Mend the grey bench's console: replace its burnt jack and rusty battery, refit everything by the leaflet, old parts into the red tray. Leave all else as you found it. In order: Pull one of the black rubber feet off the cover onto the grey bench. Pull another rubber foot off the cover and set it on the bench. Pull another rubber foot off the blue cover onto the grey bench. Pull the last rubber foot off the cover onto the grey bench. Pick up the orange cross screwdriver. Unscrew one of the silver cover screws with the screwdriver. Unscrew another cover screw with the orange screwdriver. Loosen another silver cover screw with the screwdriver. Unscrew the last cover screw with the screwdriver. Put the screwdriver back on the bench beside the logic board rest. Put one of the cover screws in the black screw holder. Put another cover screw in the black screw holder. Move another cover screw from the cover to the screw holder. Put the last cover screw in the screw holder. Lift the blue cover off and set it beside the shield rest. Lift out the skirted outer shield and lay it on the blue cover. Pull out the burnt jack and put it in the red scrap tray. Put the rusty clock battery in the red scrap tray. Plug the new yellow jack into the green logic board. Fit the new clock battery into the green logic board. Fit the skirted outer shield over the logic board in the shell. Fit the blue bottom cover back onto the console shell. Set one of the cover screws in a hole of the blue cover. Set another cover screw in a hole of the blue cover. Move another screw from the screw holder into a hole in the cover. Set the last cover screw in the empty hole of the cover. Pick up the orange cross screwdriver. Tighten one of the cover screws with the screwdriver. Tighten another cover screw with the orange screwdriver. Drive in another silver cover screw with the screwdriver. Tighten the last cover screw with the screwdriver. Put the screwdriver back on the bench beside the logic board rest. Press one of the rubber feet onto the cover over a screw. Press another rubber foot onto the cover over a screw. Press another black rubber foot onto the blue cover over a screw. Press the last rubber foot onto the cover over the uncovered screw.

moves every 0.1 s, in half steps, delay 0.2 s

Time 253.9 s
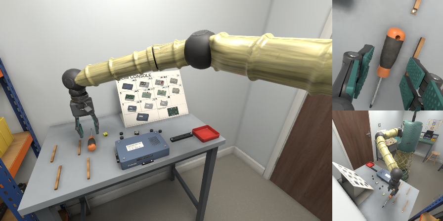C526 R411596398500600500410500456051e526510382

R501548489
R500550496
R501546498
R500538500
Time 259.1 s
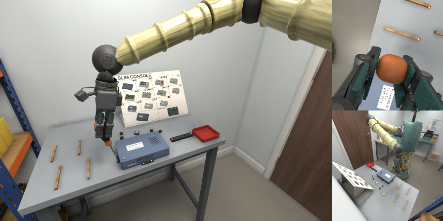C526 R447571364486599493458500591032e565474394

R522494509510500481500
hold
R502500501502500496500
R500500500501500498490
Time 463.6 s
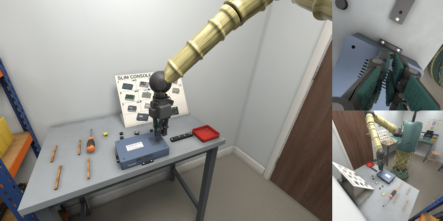C526 R496599399499600500554500416007e587462393

R516528513501514498500
hold
R498498499
hold
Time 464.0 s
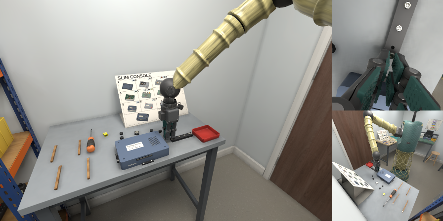C526 R502607405500600499543499409007e587465395

hold
R505500503
R512502504
R510504503
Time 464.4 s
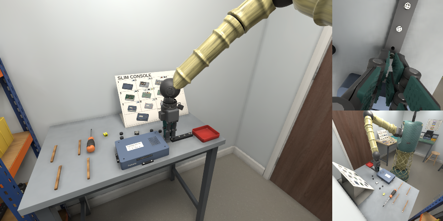C526 R502606405500600500543500410007e587465395

R503506499
R498508499
R498508499
R501504498
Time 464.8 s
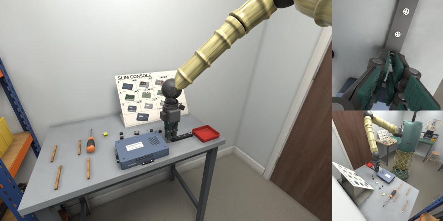C526 R504608405500600500543500410007e588465395

hold
hold
hold
R500502500
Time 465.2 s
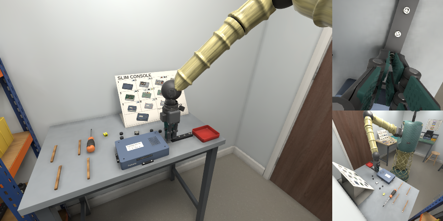C526 R504609405500600500543500410007e587466395

R500504500500502500509
R500504500
hold
hold
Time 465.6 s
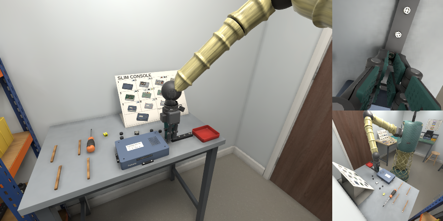C526 R504609405500600500542500409016e587466395

R499496497
R499478497
R499458497500496500500
R498448492502474501500
